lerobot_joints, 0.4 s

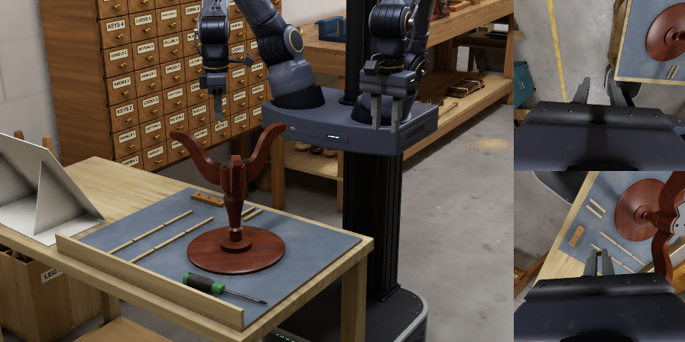R joints -5 27 12 109 -31 56 -95, 420 -145 313, -1 -1 -100, 75 66 -1, 8. L joints -3 17 -20 94 -15 65 -10, 439 356 378, 0 0 -100, 0 -100 0, 34. Torso joints 577. Base. Camera 1725 1027 848, -72 -58 -37, -62 79 -3
{"right_j1.pos": -4.5, "right_j2.pos": 26.8, "right_j3.pos": 12.3, "right_j4.pos": 108.6, "right_j5.pos": -30.8, "right_j6.pos": 55.5, "right_j7.pos": -95.4, "right_grip.pos": 7, "left_j1.pos": -3.3, "left_j2.pos": 16.8, "left_j3.pos": -20.0, "left_j4.pos": 94.3, "left_j5.pos": -15.0, "left_j6.pos": 64.8, "left_j7.pos": -10.1, "left_grip.pos": 31, "t1.pos": 577.4, "forward.pos": 0.0, "left.pos": 0.0, "turn_left.pos": 0.0}

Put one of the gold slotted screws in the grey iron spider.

{"right_j1.pos": -7.3, "right_j2.pos": 42.7, "right_j3.pos": 22.8, "right_j4.pos": 87.4, "right_j5.pos": -36.7, "right_j6.pos": 66.9, "right_j7.pos": -131.8, "right_grip.pos": 0, "left_j1.pos": -3.3, "left_j2.pos": 16.7, "left_j3.pos": -20.1, "left_j4.pos": 94.4, "left_j5.pos": -15.0, "left_j6.pos": 64.8, "left_j7.pos": -10.2, "left_grip.pos": 31, "t1.pos": 577.4, "forward.pos": 0.1, "left.pos": 0.1, "turn_left.pos": 0.0}
